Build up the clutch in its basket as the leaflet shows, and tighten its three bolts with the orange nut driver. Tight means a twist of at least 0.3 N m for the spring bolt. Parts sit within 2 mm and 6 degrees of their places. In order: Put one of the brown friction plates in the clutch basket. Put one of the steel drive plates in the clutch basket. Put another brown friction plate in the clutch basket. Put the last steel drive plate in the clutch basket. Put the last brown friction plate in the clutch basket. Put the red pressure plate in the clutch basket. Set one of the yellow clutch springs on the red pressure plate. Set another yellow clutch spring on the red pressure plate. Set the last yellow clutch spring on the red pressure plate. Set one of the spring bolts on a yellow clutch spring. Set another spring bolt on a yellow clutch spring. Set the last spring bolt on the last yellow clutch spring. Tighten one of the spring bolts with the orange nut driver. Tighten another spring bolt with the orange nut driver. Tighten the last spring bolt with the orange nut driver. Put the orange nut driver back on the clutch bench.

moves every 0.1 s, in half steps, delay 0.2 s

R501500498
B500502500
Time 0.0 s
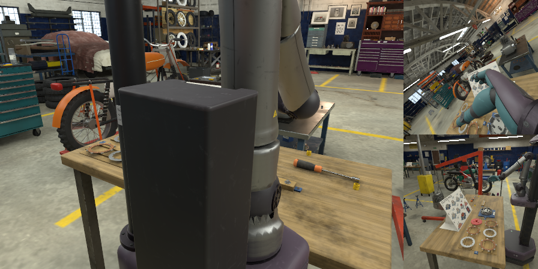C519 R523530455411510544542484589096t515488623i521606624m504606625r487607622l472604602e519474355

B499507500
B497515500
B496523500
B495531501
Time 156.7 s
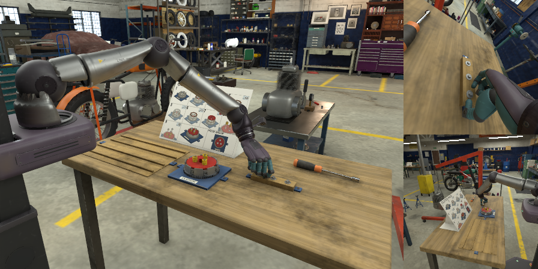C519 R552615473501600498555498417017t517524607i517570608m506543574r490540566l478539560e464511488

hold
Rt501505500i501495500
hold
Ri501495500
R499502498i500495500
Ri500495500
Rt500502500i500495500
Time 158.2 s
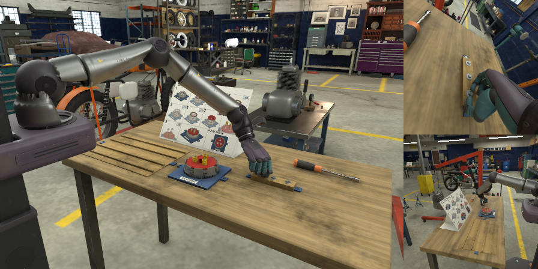C519 R552616474501600498555498417007t518531606i518561608m507543571r490540563l479539557e464511488

Rm500500497r500500497l501501498
Rm500500497r500500497l501501498
hold
R499498498m500500497r500501498l500500498
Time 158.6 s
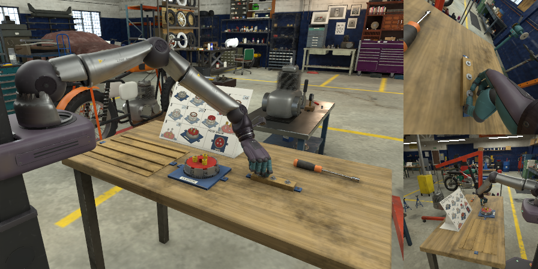C519 R552616474501600498555498417007t518531606i518561608m507544568r491540560l479540554e464511488

hold
R499496498
R499492498m500501498r499501499l500501499
R499484498
R499474498t500503498i501494497m500501499r499501499
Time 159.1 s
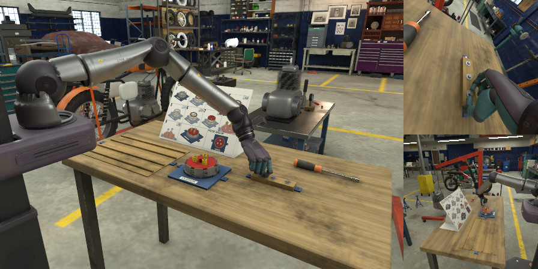C519 R552615473501600498555498417007t518531607i518561608m507544564r491541558l479540552e464511488

R498464499t500501498i501496498r500501499
R498456499m500500502r500501500l500500501
R498454499m500500503r500500501
R498458499t500501499r500500502l500499502
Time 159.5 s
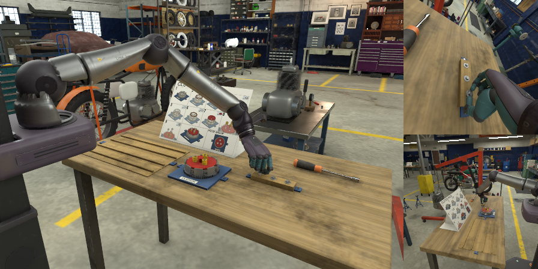C519 R552611473501600498555498417007t518531606i518561608m507545563r490542557l479541552e463508488

R500468500
R499480498
hold
Rm500499501r500500501
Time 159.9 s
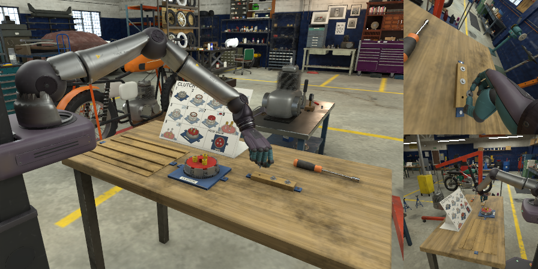C519 R552606473501600498555498417007t518530606i518561608m507545566r490542559l478540553e462504488

hold
R498498499
hold
R496498501
R480494503
R457486506
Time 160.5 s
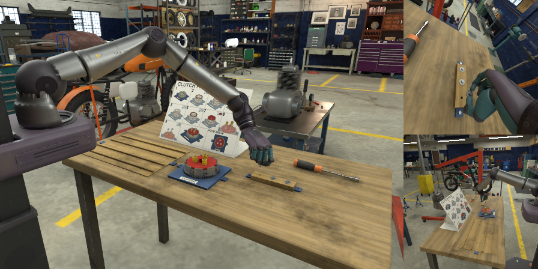C519 R552605473501600498555498417007t518530606i518561608m507544566r490542559l478540554e461503487

R419472514
R386456520
R359442527
R343438529498502499500
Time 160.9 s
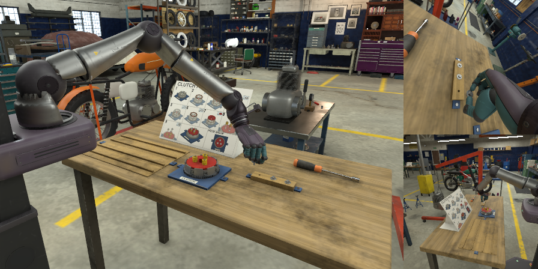C519 R545602475501600498555498417007t518530606i518561608m507544566r490542559l478540554e458499490

R333446530t500502499r500500499
R331464529i501495498m500501499l501501499
R340494528t500503498i501494497m500501498r500501498l500501498e389452523
R353522523t500504498m500501497r500501498
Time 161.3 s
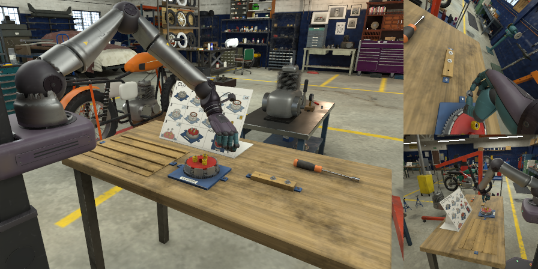C519 R520593480502600498555497416007t518530607i518561608m507544566r490542559l478540554e439484497

R386540518t500504497i501493497r500501498
R419542512t500502498i501495498l500500499
R453532505t499501498i500496498l501500500
Rm500499502r500499501l501500501
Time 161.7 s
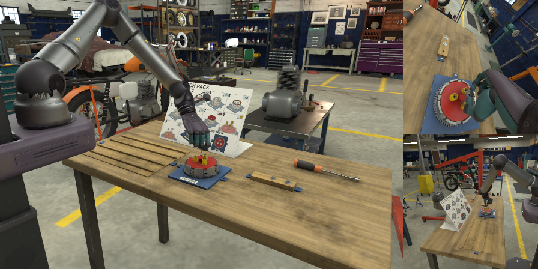C519 R498596485502600497554497416007t518531607i518561608m507545564r490543557l478541552e423479501

Rr500499502l501499502
Rt500501499m500499502
hold
hold
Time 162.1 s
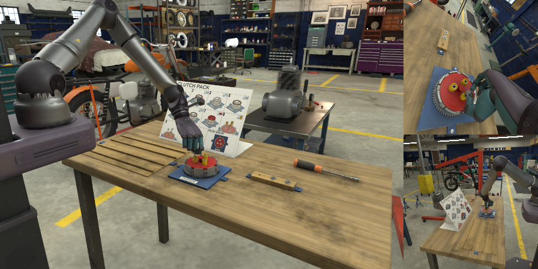C519 R494599485502600497554497416007t517530606i518561608m507544565r490542558l479541553e420481504

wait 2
R501502498
R501504498502500501500
R501508496
R501510496
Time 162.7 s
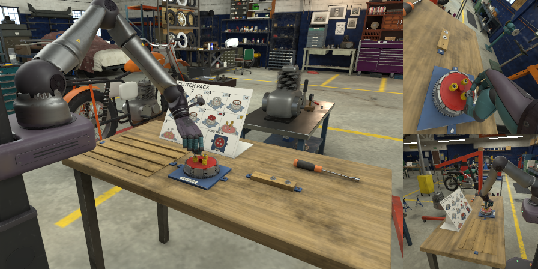C519 R494600486501600497554497416007t517530606i518561608m507544566r490542559l479540553e420481504

R501510496
R501510498
R501510498
R501508498
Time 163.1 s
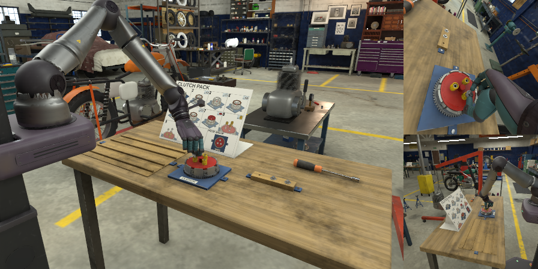C519 R494601485501600498554497416007t517530606i518561608m507544566r490542559l479540553e421482504

R501506498
hold
Rt500502500i500498500m500500501
hold
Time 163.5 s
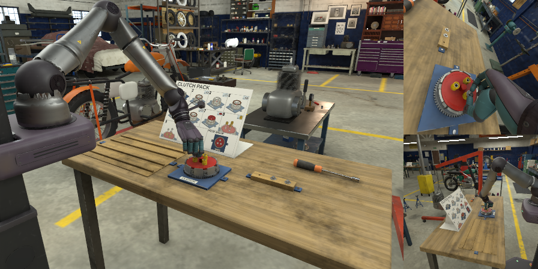C519 R494603485501600498554497416005t517531606i518558607m507544566r490542559l479540553e421483504

Rm500501500
Rt500501500i500498500
hold
Rt500499501i500501500m500500502r500499502l500500501
Rt500495501i499507501m500499505r499500503
Rt500493501i499511501m500501505r500500504l500499505
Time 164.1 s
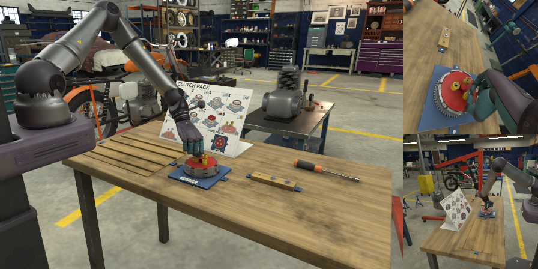C519 R495603485501600498554497416002t517533605i519557607m507544566r490542559l479540553e421483504

Rt500492501i499510501m500500506r500500504
Ri499506500r500500502l500499504
Rt500498500r500500502
Ri499500500
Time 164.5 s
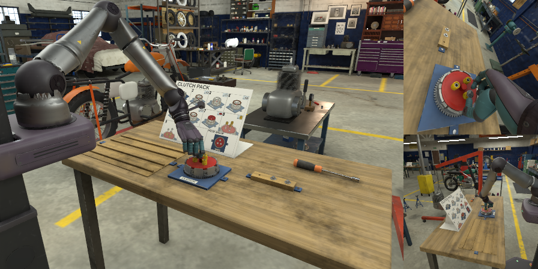C519 R494603486501600498554497416015t517526606i517568608m507544573r490541564l478539558e421483505

Ri500499500r500499501
R499496498r500499501
R499492498
R499484498
R501474496
R501462496
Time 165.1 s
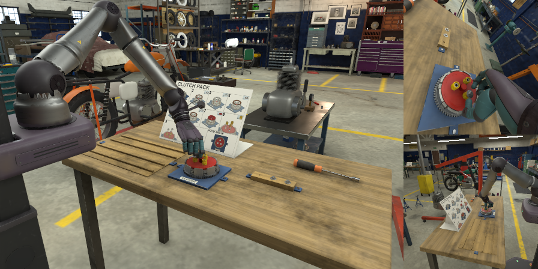C519 R494602485501600498554497416016t517525606i517568608m507544574r490541565l478539559e421483504

R501454498
R499456498
R499464498
R499478498
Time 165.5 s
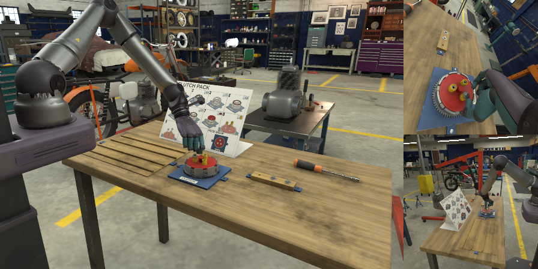C519 R494598485501600498554497416016t517525606i517568608m507544574r490540565l478539559e420479503

R501488498
hold
hold
hold
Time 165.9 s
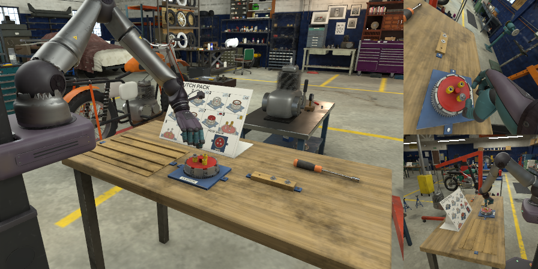C519 R494593485501600498554497416016t517525606i517568608m507544574r490540565l478539559e418476501

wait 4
R517494491501494498500t500499500i500501500
R540490485501484496500
R576486475501472488500
R605488469501460475500
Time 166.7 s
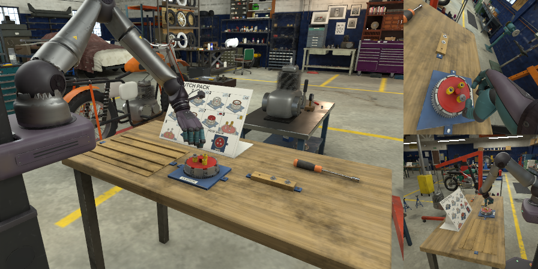C519 R496593485502600498556497417017t517525606i517569608m507544574r490540565l478539559e418476501

R628498461506452460500
R638508457508448450500
R644518457510444459500
R645526460507444477500
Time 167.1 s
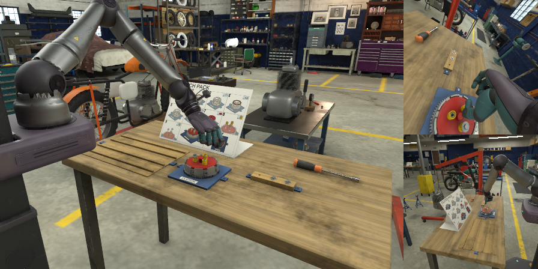C519 R513592480516599501571489430017t517524606i517569608m507544574r490540565l478539559e421479502

R636532463500448500500e631550466
R623538465491456516500e657494413
R611540470486460527500
R612538473483460528500
